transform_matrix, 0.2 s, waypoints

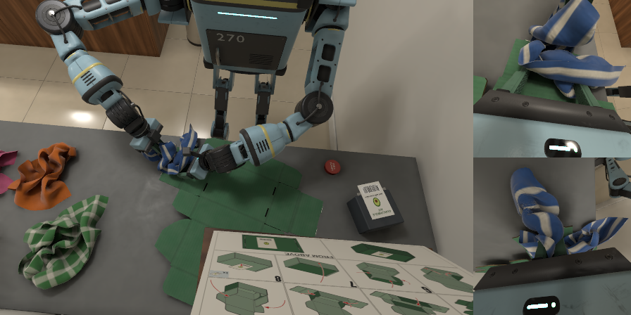R 436 -249 31, 11 45 -89, -97 25 1, 8. L 471 -164 18, -17 -66 -73, -97 25 0, 84. Base. Camera 858 29 896, -44 -2 -90, -10 99 3
right matrix: -0.224 -0.969 0.106 0.436 -0.860 0.247 0.447 -0.249 -0.459 0.009 -0.888 0.031; gripper: 0.008
left matrix: -0.184 -0.967 -0.175 0.471 -0.703 0.254 -0.665 -0.164 0.687 0.001 -0.727 0.018; gripper: 0.084
base: 0.000 0.000 0.000

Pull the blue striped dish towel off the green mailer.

right matrix: -0.215 -0.969 0.121 0.434 -0.825 0.247 0.508 -0.229 -0.522 0.009 -0.853 0.091; gripper: 0.006
left matrix: -0.184 -0.968 -0.173 0.471 -0.722 0.253 -0.644 -0.164 0.667 0.007 -0.745 -0.003
base: -0.001 0.000 0.000
